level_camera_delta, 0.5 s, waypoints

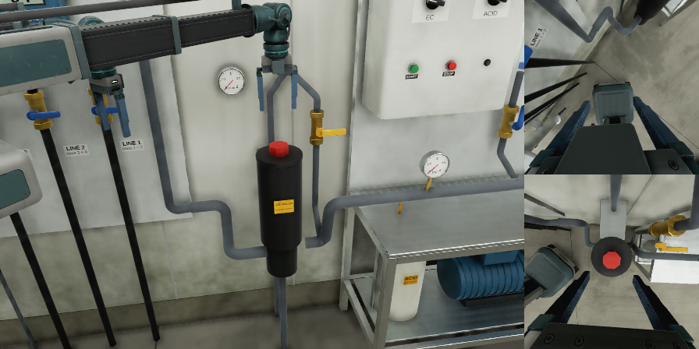R 29 363 1102, 0 100 0, 100 0 8, 80. L -392 363 966, 0 100 0, 79 0 -62, 80. Camera 1381, -2 47 88, 100 4 0

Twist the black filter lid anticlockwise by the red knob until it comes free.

R499632499 L500632500500500500500
